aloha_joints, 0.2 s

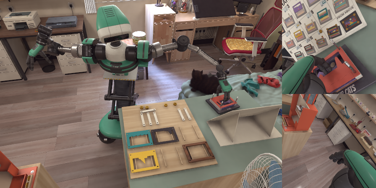R joints 132 102 -71 127 -100 116 -126, 327 -449 309, 0 0 -100, 76 -65 0, 96, tips 15 -12 123, 21 106 124, 4 106 125, -13 107 122, -28 104 102. L joints 76 118 -92 68 136 -39 -41, 233 798 43, 1 1 -100, -89 -46 -2, 53, tips 14 -13 124, 24 -81 126, 6 -81 126, -10 -41 60, -22 -40 54. Torso joints 190. Base. Camera 1248 294 925, -75 -7 -66, -9 100 0
[1.320, 2.060, -1.614, 1.194, 2.378, -0.688, -0.719, 0.55, 0.014, -0.013, 0.124, 0.024, -0.081, 0.126, 0.006, -0.081, 0.126, -0.010, -0.041, 0.060, -0.022, -0.040, 0.054, 2.312, 1.772, -1.245, 2.224, -1.746, 2.016, -2.200, 1.00, 0.015, -0.012, 0.123, 0.021, 0.106, 0.124, 0.004, 0.106, 0.125, -0.013, 0.107, 0.122, -0.028, 0.104, 0.102, 0.190, 0.000, 0.000, 0.000]

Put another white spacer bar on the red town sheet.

[1.320, 2.059, -1.614, 1.194, 2.378, -0.688, -0.719, 0.55, 0.015, -0.013, 0.124, 0.024, -0.080, 0.126, 0.006, -0.081, 0.126, -0.009, -0.039, 0.064, -0.021, -0.038, 0.058, 2.312, 1.772, -1.245, 2.224, -1.746, 2.016, -2.200, 1.00, 0.015, -0.012, 0.123, 0.021, 0.106, 0.124, 0.004, 0.106, 0.125, -0.013, 0.107, 0.122, -0.028, 0.104, 0.102, 0.190, 0.000, 0.000, 0.000]
